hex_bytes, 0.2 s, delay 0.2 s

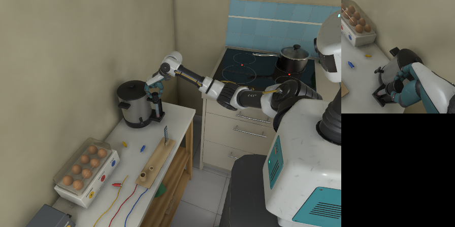R -123 726 911, 1 100 0, -99 1 10, 28, tips 15 27 124, 24 69 125, 6 72 125, -10 40 65, -21 39 58. Base. Camera 945, -4 69 72, 100 6 0

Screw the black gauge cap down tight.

80080A80780280FCDEDD97F97A38318018248197F982D8188007FF7F080180D7E3800800800
